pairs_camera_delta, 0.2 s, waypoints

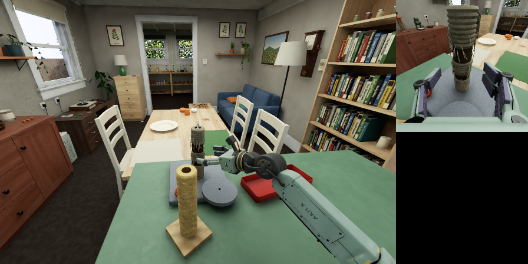R 41 94 640, -66 0 75, 72 -29 63, 88. Base. Camera 523, 0 -91 -42

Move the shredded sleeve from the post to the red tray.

position x=-15 y=+1 z=+18 rotation rx=+0.0 ry=+0.0 rz=+0.1 grip=-11 | base forward=+0 left=+0 turn_left=+0.0
